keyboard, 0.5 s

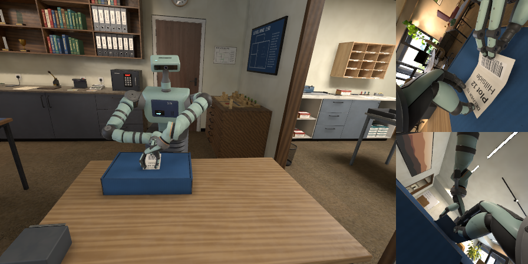R -207 453 874, 3 48 -88, 8 -88 -47, 0, tips 14 34 104, 18 42 105, 3 42 106. L -200 467 775, -3 99 -16, 100 4 7, 35, tips 12 -16 105, 18 -63 105, 4 -64 105. Base. Camera 566, 2 35 94, 100 -5 0

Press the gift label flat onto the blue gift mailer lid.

R> thumb -2 -12 4 index 1 9 4 middle 0 6 2 L> z2
